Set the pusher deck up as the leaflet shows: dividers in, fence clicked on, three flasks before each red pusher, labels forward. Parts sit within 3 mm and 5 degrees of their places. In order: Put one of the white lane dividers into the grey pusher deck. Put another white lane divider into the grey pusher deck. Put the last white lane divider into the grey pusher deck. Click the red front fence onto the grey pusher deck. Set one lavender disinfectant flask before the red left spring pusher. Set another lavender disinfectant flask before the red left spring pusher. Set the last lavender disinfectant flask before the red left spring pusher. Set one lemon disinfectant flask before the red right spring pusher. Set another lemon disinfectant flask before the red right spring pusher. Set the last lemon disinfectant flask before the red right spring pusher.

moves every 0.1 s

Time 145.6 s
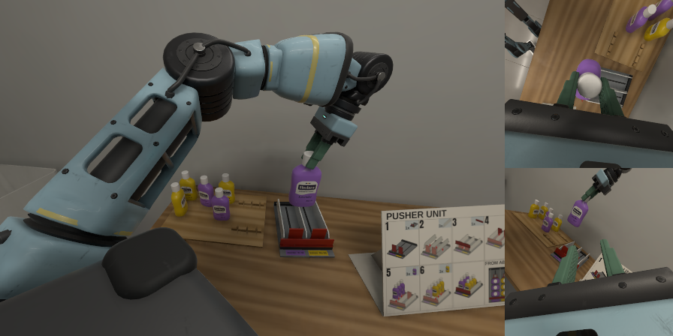C531 R589563264459500591565430529036e601602147 L536556351464593499498500600031e483507330 E541531

B494512490
B497505495
hold
hold
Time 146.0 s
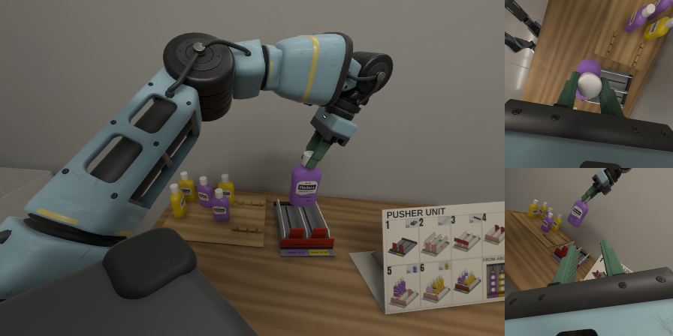C531 R589563264459500591565430529036e601602148 L536556351464593499498500600031e482507330 E541531

hold
hold
R500501518496503501464
R503503536493507502500
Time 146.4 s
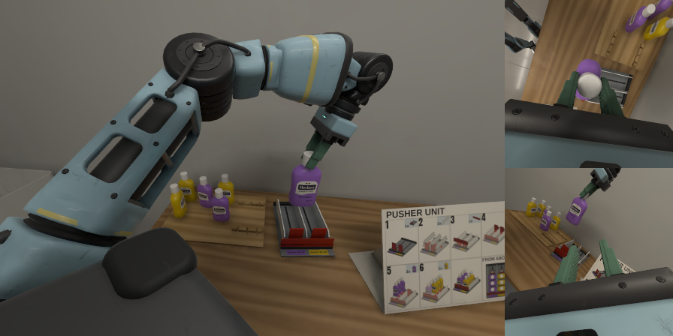C531 R589563269462503593567431529026e604600149 L536556351464593499498500600031e482507330 E541531

R505504546491509503500e529487538
R505505550490509503500e520501552
R504505554490510503500e513508564
R504504556489511503500e506509571
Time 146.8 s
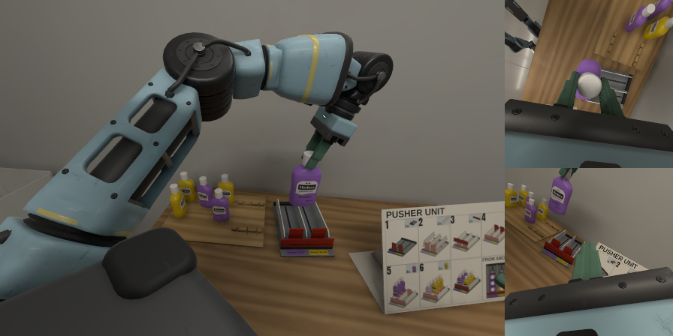C531 R591566291475515596574439529000e612599170 L536556351464593499498500600031e482507330 E541531

R504505557488512504500
R503504557488513505500
R501506556487514506500
R499506554487514506500
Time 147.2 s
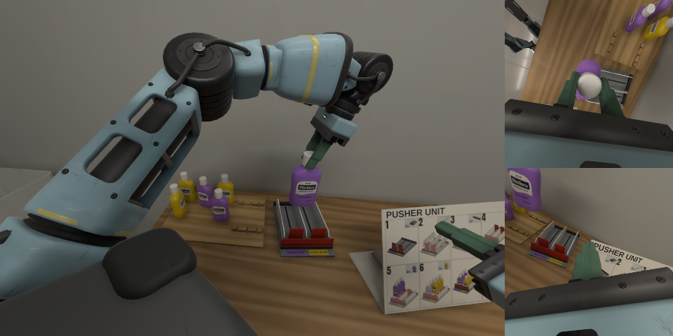C531 R592568314491531595583450524000e610600200 L536556351463593499498500600031e482507330 E541531

R497506552487514507500
R496506550488514508500
R495505545488514509500
R492506540489514509500
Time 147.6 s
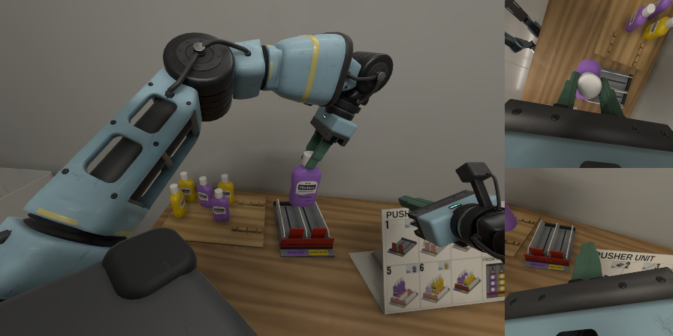C531 R590570334504547588592464515000e603594225 L536556351464593499498500600031e482507330 E541531

R489505534490514509500
R486506530490514510500
R484508527490514511500e479478533
R484512524490513511500e486474527
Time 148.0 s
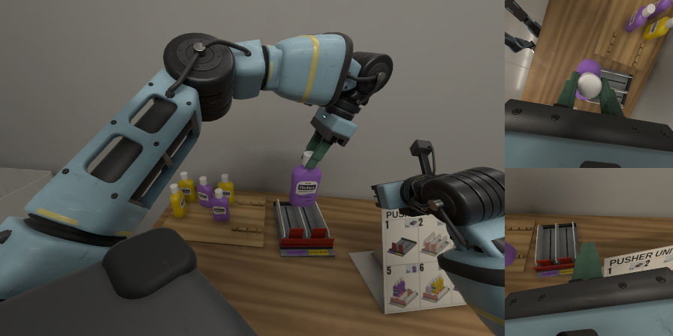C531 R585573346512559580597478501000e594586241 L536556351463593499498500600031e482507330 E541531

R485524520491512510500e493478518
R486539517493511509500e497486510
R489549512495509507500e499497503
R492553507497506505500e498507498
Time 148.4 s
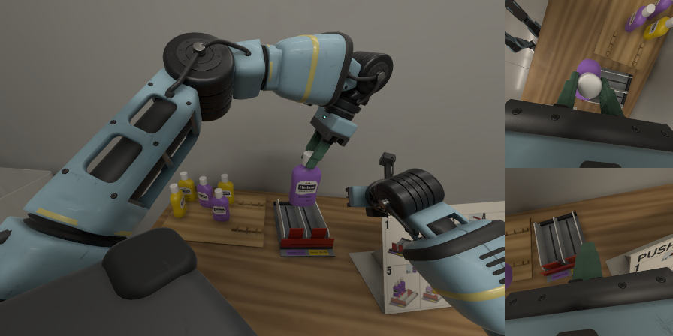C531 R579591354517569570599490486000e591579247 L536556351464593499498500600031e482507330 E541531

R492557504498504505500e497513496
R493556504498504505500e492516497
R493557503498504504500e490516498
R493556503498503503500e491513499
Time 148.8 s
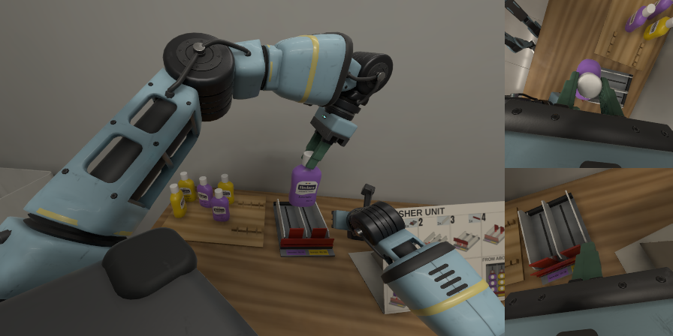C531 R576615355517572567598496480000e588586245 L536556351464593499498500600031e482507330 E541531

R494556503499503503500e489513500
R494555503499503503500e488510502
R495545502499502503500e489507502
R498533501499502502500e490506502
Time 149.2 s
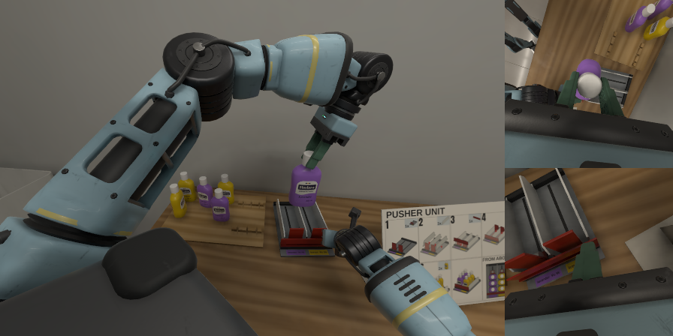C531 R575635356516574565597499477000e584590246 L536556351464593499498500600031e482507330 E541531

R498519500
hold
hold
hold
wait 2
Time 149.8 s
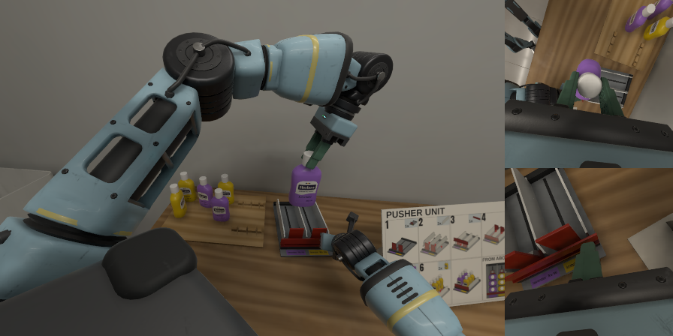C531 R574640356516574565597500476000e582591246 L536556351464593499498500600031e482507330 E541531

R504512499
R507523499
R507528499
R504524499e494503501
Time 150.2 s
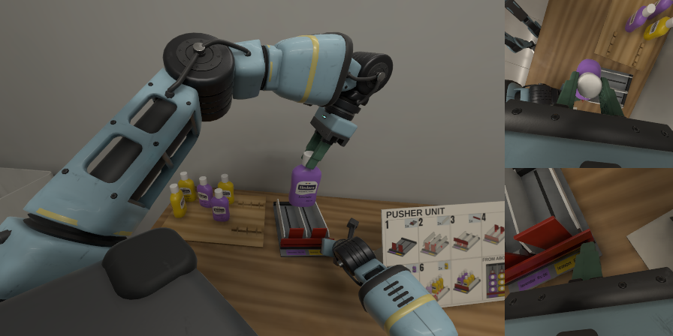C531 R576646356516574565597500476000e580593246 L536556351463593499498500600031e482507330 E541531

R502519499e496500502
R501512500e497498502
R500510500
R500509500
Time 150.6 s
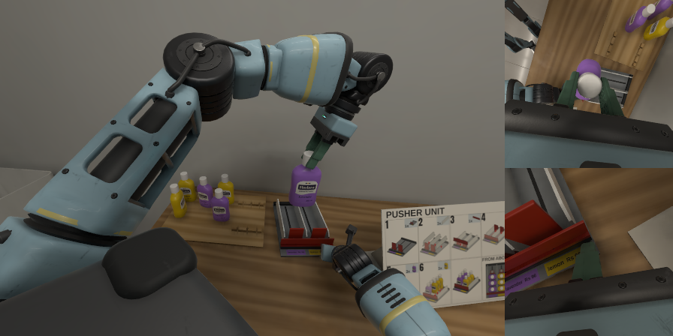C531 R577653357517574565597500476000e578593247 L536556351464593499498500600031e482507330 E541531

R500510499
hold
hold
hold
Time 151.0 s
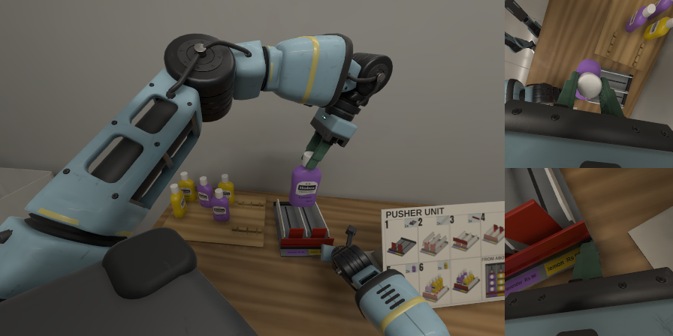C531 R577653357517573566597499476000e578593247 L536556351463593499498500600031e482507330 E541531

hold
Le501495495
Le502490492
Le503488490
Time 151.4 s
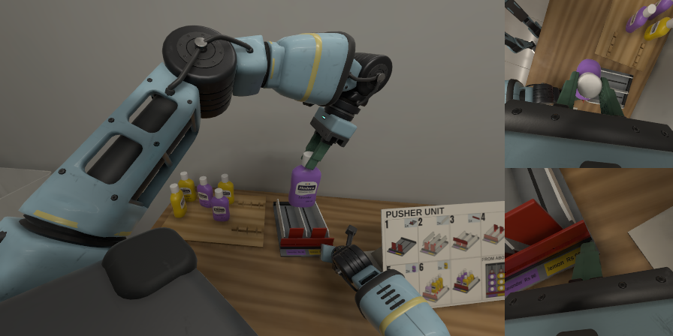C531 R577653357517573566597499476000e579593247 L536556351463593499498500600031e483505329 E541531

Re495500502 Le503488489
hold
hold
hold
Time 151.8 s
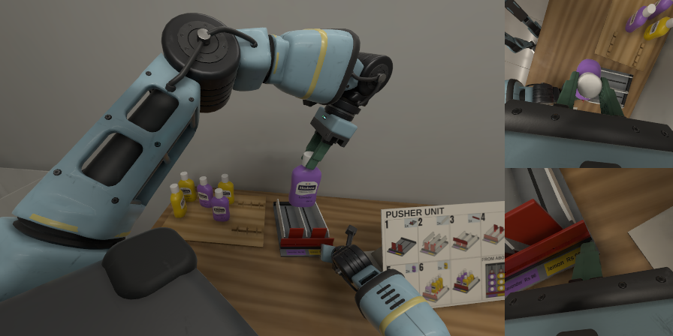C531 R577653357517573566597499476000e579593247 L536556351463593499498500600031e484503326 E541531

hold
hold
L501502502
L503514504
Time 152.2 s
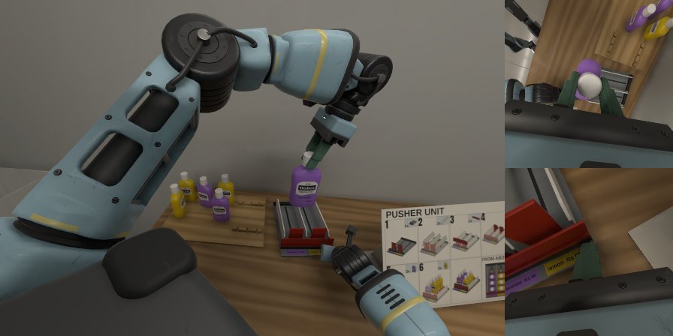C531 R577653357517573566597499476000e579593247 L536557351464593499498500600031e484503327 E541531

L505529505
L506542506
L506548506
L505550506
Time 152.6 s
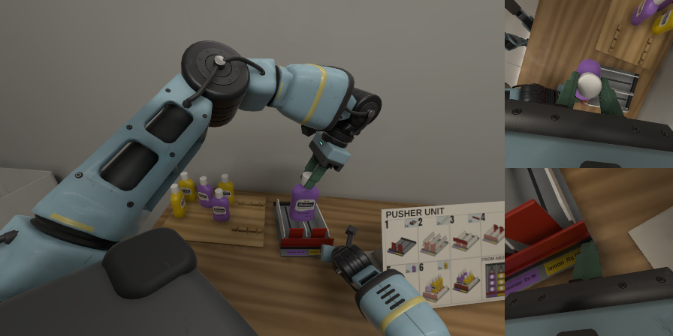C531 R577653357517573566597499476000e579593247 L538573353463593499498500600031e486509330 E541531

L505550505e510520506
L505550505500501500500e509525508
L505547504e507529510
L504537504
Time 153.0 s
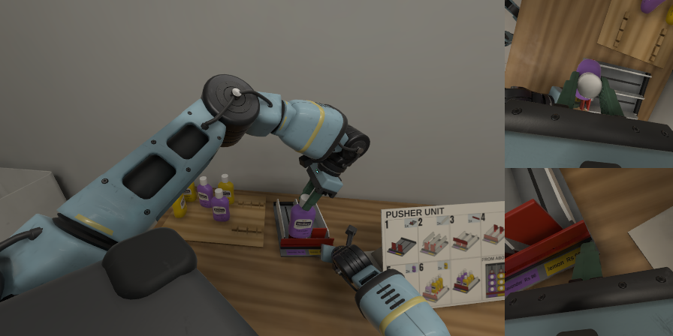C531 R577653357517573566597499476000e579593247 L541596355464593499498500600031e490520334 E541531

L503526503
L502512502
L501504502
hold
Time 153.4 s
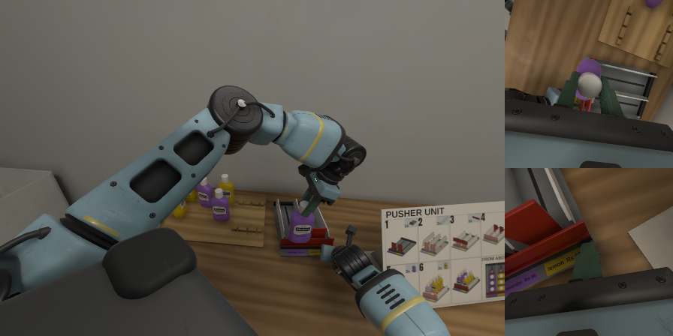C531 R577653357517573566597499476000e579593247 L541601355464593499498500600031e492525335 E541531

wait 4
L502500502
hold
hold
L500500501
hold
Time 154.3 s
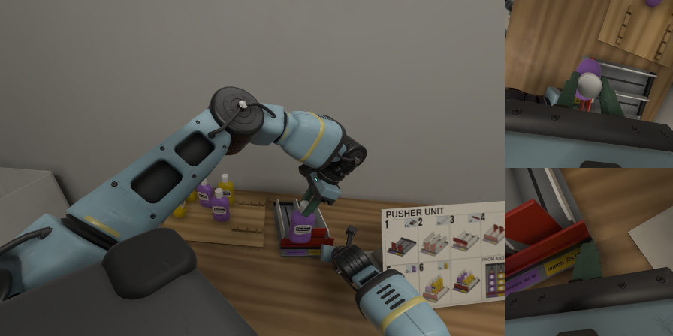C531 R577653357517573566597499476000e579593247 L541601356464593499498500600031e492525334 E541531

L500502501
L501506500499499500500
L501508504
L501507513e501515505
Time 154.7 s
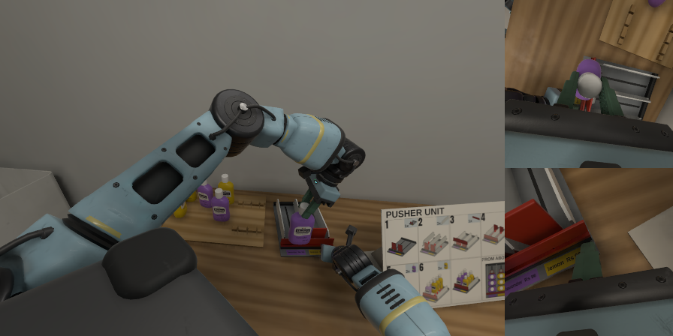C531 R577653357517573566597499476000e579593247 L541603356464593498497501600031e492526335 E541531

L500505520e501518506
L499506523
L500506525
L500506525
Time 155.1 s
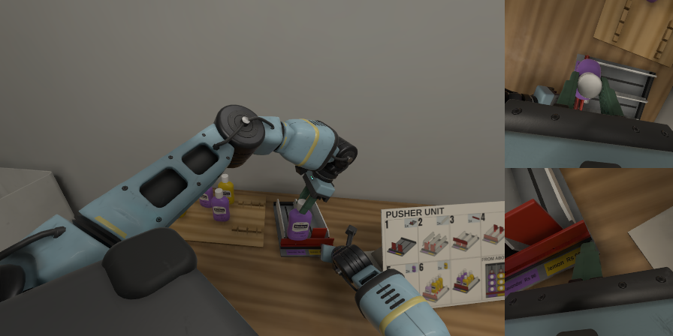C531 R577653357517573566597499476000e579593247 L542605363464593496497504600031e493534336 E541531

L500505524e506515500
L500505523e505516500
L500504518
hold
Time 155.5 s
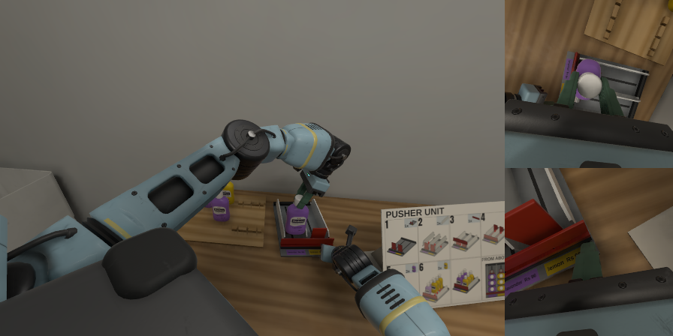C531 R577653357517573566597499476000e579593247 L541608371464593495497504600031e496540336 E541531

hold
hold
L501509504503501501500
L501518504
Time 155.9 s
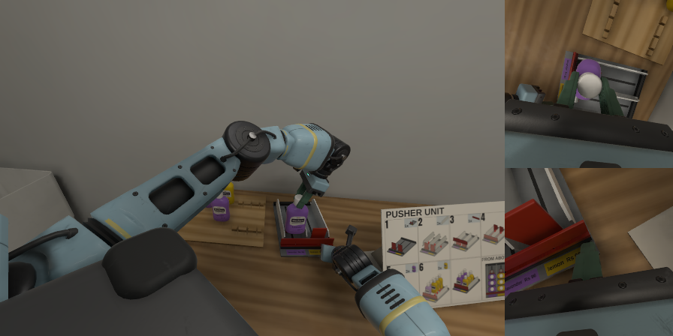C531 R577653357517573566597499476000e579593247 L541609371464593497498503600031e496541336 E541531

L501525503502501501500
L500525503
L500520500
L501514497
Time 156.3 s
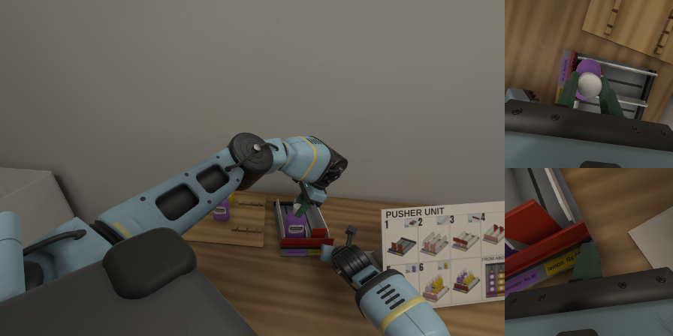C531 R577653357517573566597499476000e579593247 L541618370463593497498503600031e497546335 E541531

L501509496
L500507498
L500504499
hold
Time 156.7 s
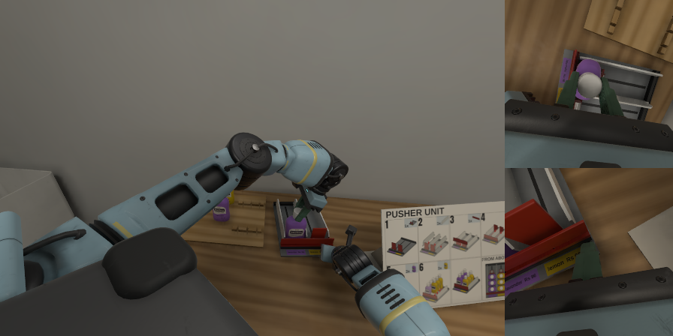C531 R577653357517573566597499476000e579593247 L541621369463593499498501600031e497546336 E541531

hold
hold
L501502501500500500510
L501502501500500500509
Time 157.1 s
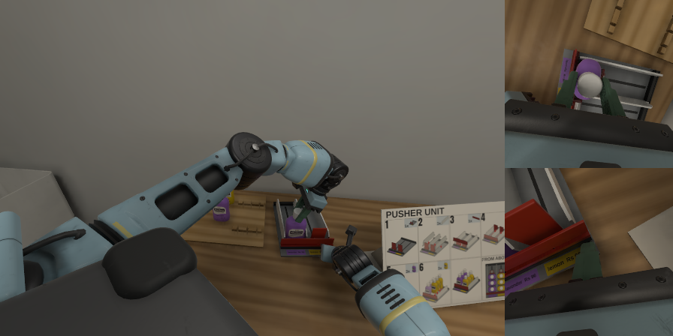C531 R577653357517573566597499476000e579593247 L542621369463593499499500600041e497546336 E541531

hold
hold
L500492501
L500477501
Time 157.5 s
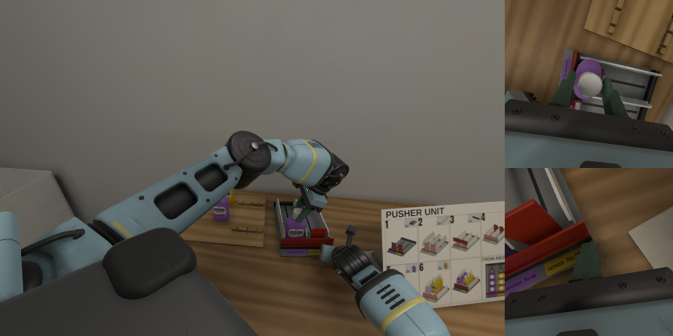C531 R577653357517573566597499476000e579593247 L541619369463593499498500600040e496546336 E541531

L497464503499503501500
L493460505499509501500
L489460507500514502500
L485461509500517502500
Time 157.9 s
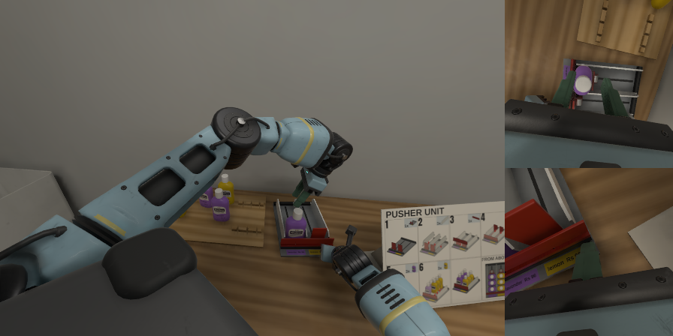C531 R577653357517573566597499476000e579593247 L538601370462592505514500599040e491534338 E541531

L484463510500518502516
L485463510500519502500
L485466509500519502500
L485470510501519502500
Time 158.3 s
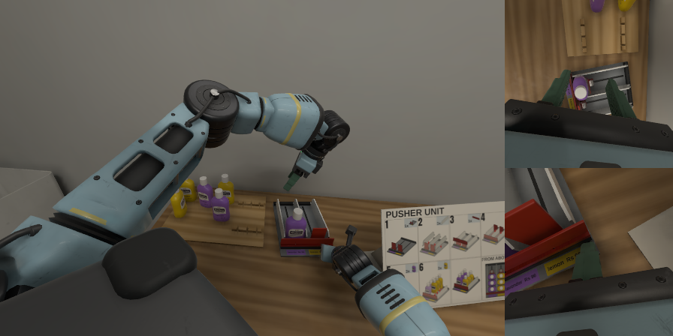C531 R577653357517573566597499476000e579593247 L531586374463591516541500591056e481523339 E541531

L485477510501519502500
L486483510501519502500
L486488510501518502500
L485492510501518502500e473496505
